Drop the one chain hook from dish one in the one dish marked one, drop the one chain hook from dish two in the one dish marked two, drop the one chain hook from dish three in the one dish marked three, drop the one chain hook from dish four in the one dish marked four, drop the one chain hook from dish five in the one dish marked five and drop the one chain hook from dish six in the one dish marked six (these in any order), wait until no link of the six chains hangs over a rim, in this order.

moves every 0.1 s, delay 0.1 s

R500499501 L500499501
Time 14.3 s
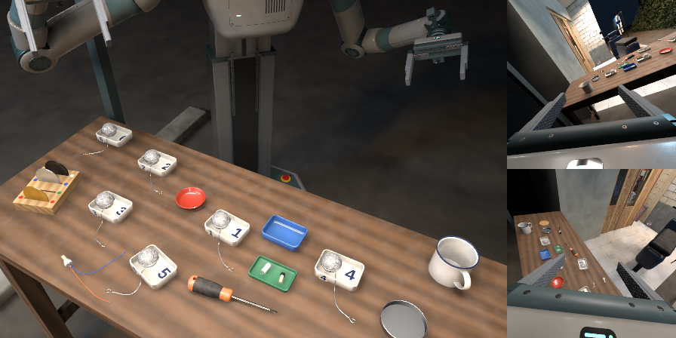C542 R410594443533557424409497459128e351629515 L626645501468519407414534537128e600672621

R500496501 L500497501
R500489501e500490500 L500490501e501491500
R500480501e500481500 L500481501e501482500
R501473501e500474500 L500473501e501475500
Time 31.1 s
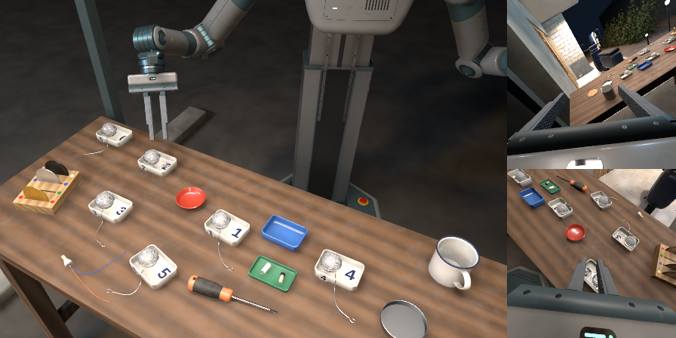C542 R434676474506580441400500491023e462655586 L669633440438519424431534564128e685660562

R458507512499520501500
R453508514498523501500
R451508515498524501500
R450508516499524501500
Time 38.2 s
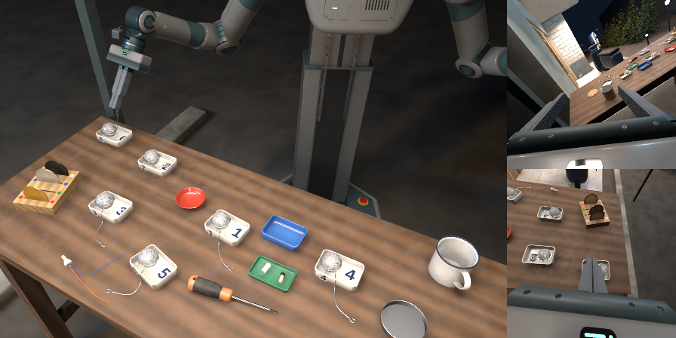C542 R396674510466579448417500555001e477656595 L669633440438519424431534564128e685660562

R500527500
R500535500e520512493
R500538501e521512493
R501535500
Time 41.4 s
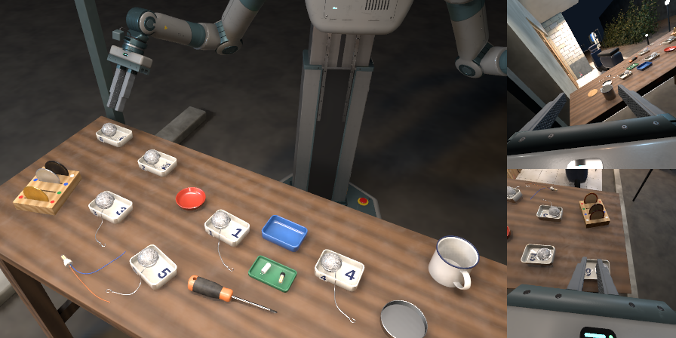C542 R397675510466579449417500555024e477657595 L669633440438519424431534564128e685660562

hold
hold
hold
hold
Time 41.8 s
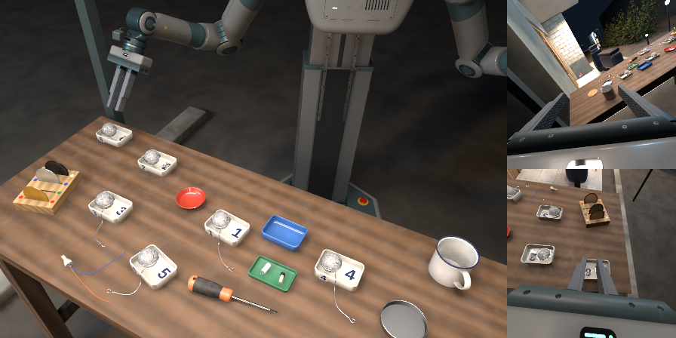C542 R397675510466579449417500555024e477657595 L669633440438519424431534564128e685660562

hold
hold
R501500492500498500500
R502502481500494500500e490502490
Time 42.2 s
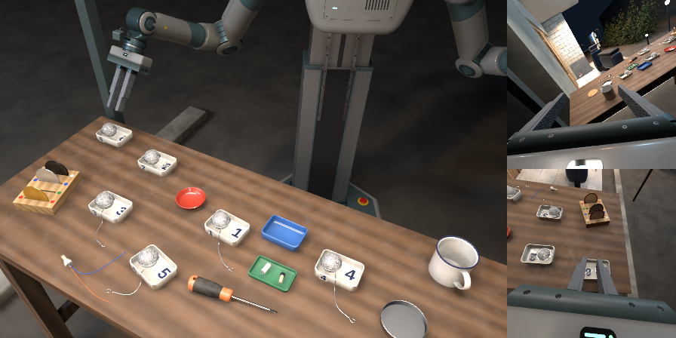C542 R397675510466579449417500555024e477657595 L669633440438519424431534564128e685660562

R504504464501489500500e480502482
R505506450501485500500
R507507440501482500500
R508508436501480500500
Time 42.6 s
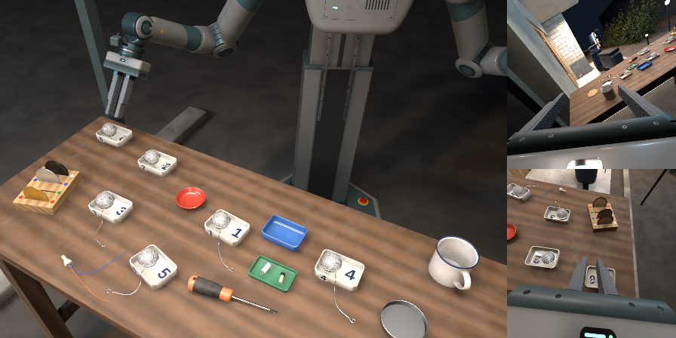C542 R398676497473579445410500544024e469657588 L669633440438519424431534564128e685660562

R508507435501479500500
R508507435500479500500e462496461
R508507435500480500500e463495458
R508507435500480500500e465494455
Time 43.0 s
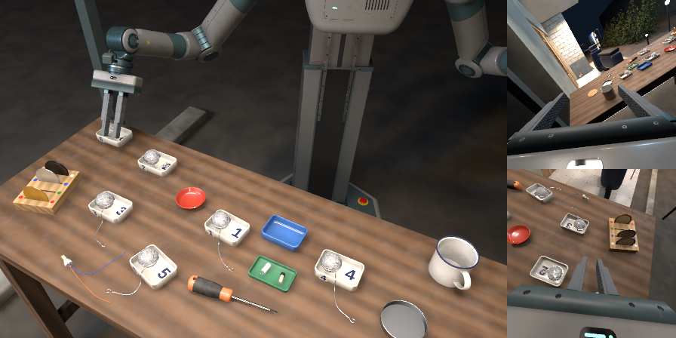C542 R400679475487580441402499521024e455655576 L669633440438519424431534564128e685660562

R508507435501480500500e465491453
R509507435501479500500e466489450
R508507436501479500500e468487447
R508506436500480500500e471486444
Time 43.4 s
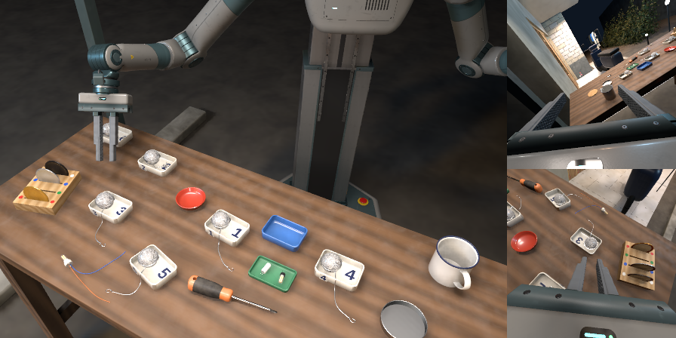C542 R403682452501580441400499497024e443652559 L669633440438519424431534564128e685660562

R508506437500480500500e474485441
R508507437500480500500e478484437
R508507437500480500500e483483433
R508510439500481500500e488483430
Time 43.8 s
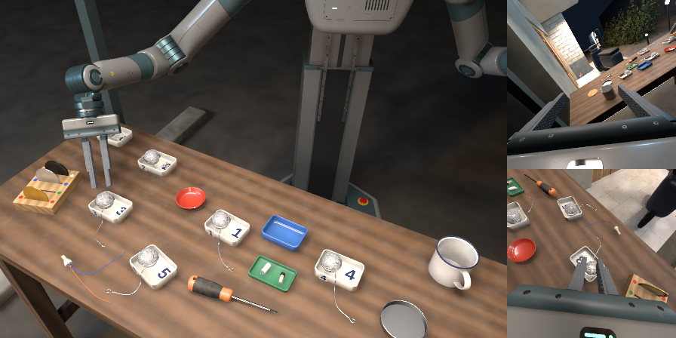C542 R405685431516581443404500473024e435647538 L669633440438519424431534564128e685660562

R507517444500485500500e497488434
R506523452500489500500e504493442
R505525465
R504522477
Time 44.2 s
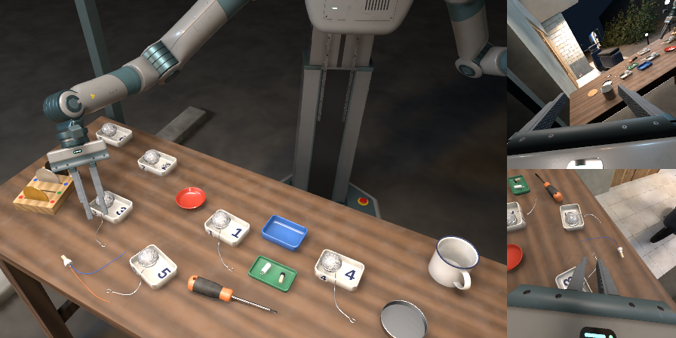C542 R407691412526581447410501457024e435643518 L669633440438519424431534564128e685660562

R503514488
hold
R501502499
hold
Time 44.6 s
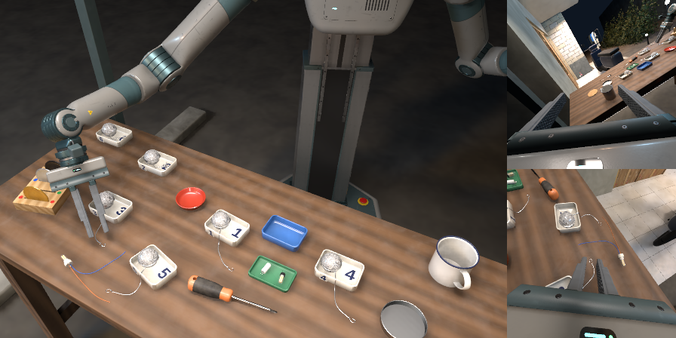C542 R407696408526581447410500456024e436643515 L669633440438519424431534564128e685660562

hold
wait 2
R501498501
R501497502
hold
